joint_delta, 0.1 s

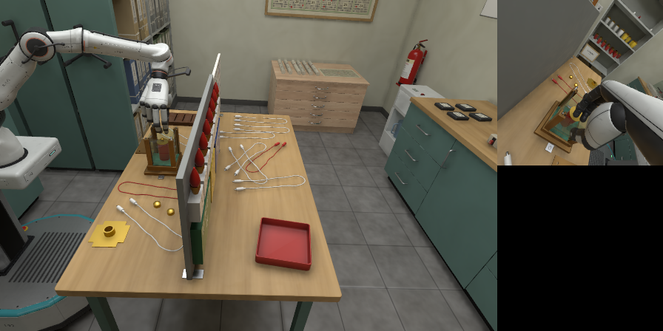R joints -22 39 64 -71 113 78, 695 110 171, -1 -1 -100, -1 -100 1, 24, tips 21 44 177, 33 89 178, 9 89 178, -14 57 94, -30 55 85. Torso joints 471. Base. Camera 994 -990 753, 5 82 -57, 100 -2 6

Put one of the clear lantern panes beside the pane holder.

R500503521516470529501t500499500i500501500m500500500r500500499l501500499 B500500500
